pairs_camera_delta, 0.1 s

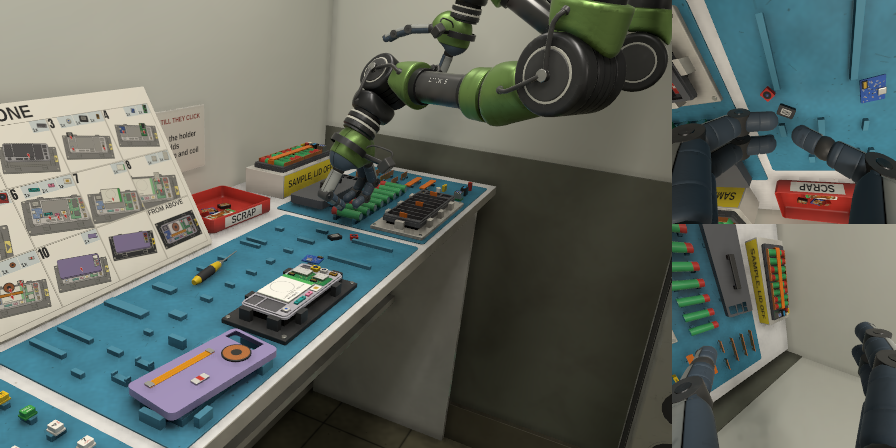R 157 -340 1285, -70 44 56, -52 -86 1, 126, tips 0 -75 146, 12 74 147, -12 74 147. L 18 -31 1093, -9 85 52, -71 31 -63, 12, tips 0 15 130, 12 -14 131, -12 -13 130. Base. Camera 425, 6 -93 -35

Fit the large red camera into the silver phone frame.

R: position x=+0 y=+0 z=+0 rotation rx=-0.1 ry=+0.0 rz=+0.0 thumb thumb_x=+0 thumb_y=-1 thumb_z=+0 index index_x=+0 index_y=+0 index_z=+0 middle middle_x=+0 middle_y=+0 middle_z=+0 | L: position x=+15 y=-3 z=+29 rotation rx=-10.9 ry=+22.9 rz=+12.7 grip=+1 thumb thumb_x=+0 thumb_y=+0 thumb_z=+0 middle middle_x=+0 middle_y=+0 middle_z=+0 | base forward=+0 left=+0 turn_left=+0.0
